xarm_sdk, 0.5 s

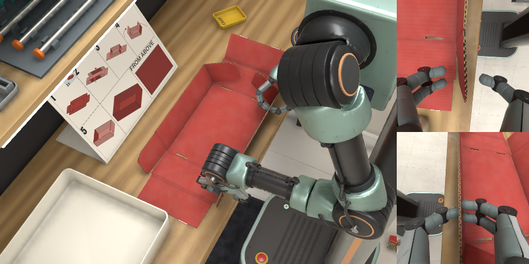R 255 -86 55, 17 66 -73, 98 -1 21, 0, tips 0 -10 129, 12 5 130, -12 5 130. L 251 204 44, 7 -19 -98, -100 0 -7, 52, tips 0 35 133, 12 -34 134, -12 -34 133. Base. Camera -25 732 1202, 31 -48 -82, -88 -47 -5
right.set_servo_cartesian([255.5, -86.3, 54.7, 163.6, -40.6, 100.2])
right.set_gripper_position(0)
right.move_thumb(0.0, -10.0, 128.8)
right.move_index(11.5, 4.7, 129.9)
right.move_middle(-11.5, 5.0, 130.2)
left.set_servo_cartesian([250.5, 203.5, 43.8, -176.0, -11.0, -90.9])
left.set_gripper_position(352)
left.move_thumb(0.0, 35.2, 132.9)
left.move_index(11.5, -34.3, 133.7)
left.move_middle(-11.5, -34.0, 133.5)
base.move(0.0, 0.0, 0.0)

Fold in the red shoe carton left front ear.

right.set_servo_cartesian([253.0, -87.6, 51.0, 163.8, -40.6, 100.2])
right.move_thumb(0.0, 3.8, 119.7)
right.move_index(11.5, -7.2, 122.8)
right.move_middle(-11.5, -7.2, 122.5)
left.set_servo_cartesian([266.9, 204.7, 41.4, -176.0, -11.0, -90.9])
left.set_gripper_position(355)
left.move_thumb(0.0, 35.6, 133.2)
left.move_index(11.5, -34.0, 133.9)
left.move_middle(-11.5, -34.3, 133.6)
